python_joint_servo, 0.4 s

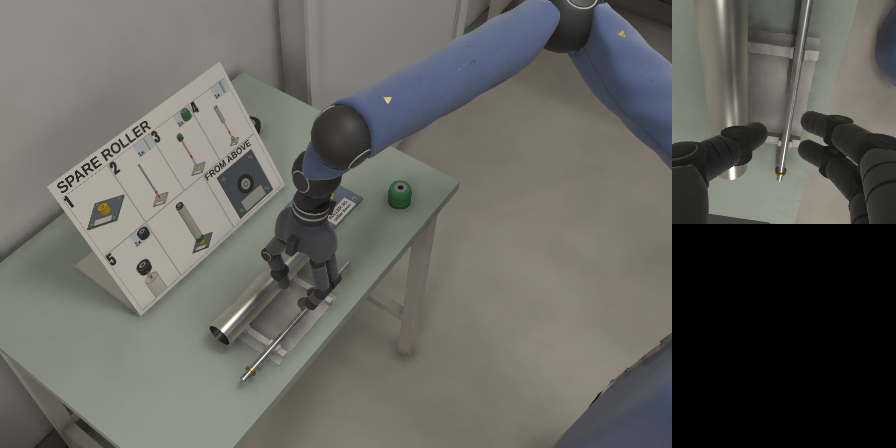R joints 112 -7 -95 91 -70 21 -11, 606 371 110, -2 20 -98, -91 -41 -6, 30, tips 0 -27 176, 15 25 178, -15 25 178. Torso joints 425. Base. Camera -37 702 1170, 53 -34 -77, -54 -84 0
arm.servo_j([1.956, -0.116, -1.651, 1.594, -1.217, 0.362, -0.198])
arm.gripper.move(0.030)
arm.move_thumb(0.000, -0.027, 0.176)
arm.move_index(0.015, 0.025, 0.178)
arm.move_middle(-0.015, 0.025, 0.178)
torso.move(0.425)
base.move(0.000, 0.000, 0.000)

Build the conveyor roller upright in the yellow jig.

arm.servo_j([1.908, -0.102, -1.634, 1.578, -1.203, 0.390, -0.157])
arm.gripper.move(0.032)
arm.move_thumb(0.000, -0.028, 0.176)
arm.move_index(0.015, 0.026, 0.178)
arm.move_middle(-0.015, 0.026, 0.178)
base.move(0.000, 0.000, 0.001)
